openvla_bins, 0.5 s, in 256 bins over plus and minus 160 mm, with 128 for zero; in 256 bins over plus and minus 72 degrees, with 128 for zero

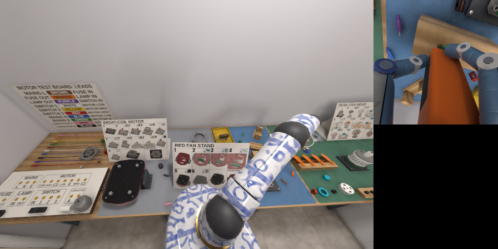R 601 157 797, -3 68 74, -98 -16 10, 35, tips 0 -19 144, 31 5 145, -21 17 145. Base. Head -15 45. Camera 1612, 0 -71 -71

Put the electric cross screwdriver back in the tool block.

128 128 128 128 128 128 92 128 115 130 135 135 129 118 131 129 128 128 128 128 128
